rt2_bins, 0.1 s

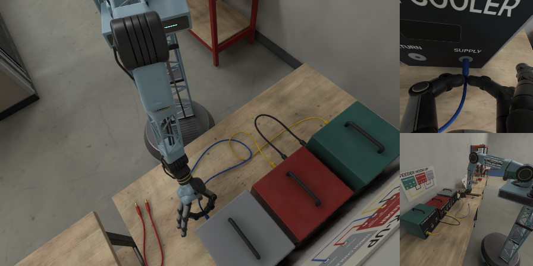R 848 89 936, 67 20 -72, 35 -93 7, 4, tips 0 -16 157, 30 112 167, 0 11 158, -30 111 167. Base. Camera 1019 142 1952, -47 1 -88, 22 97 -11

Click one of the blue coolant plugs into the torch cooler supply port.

0 128 128 128 128 128 128 217 128 128 128 128 132 125 128 128 128 128 129 126 128 128 128
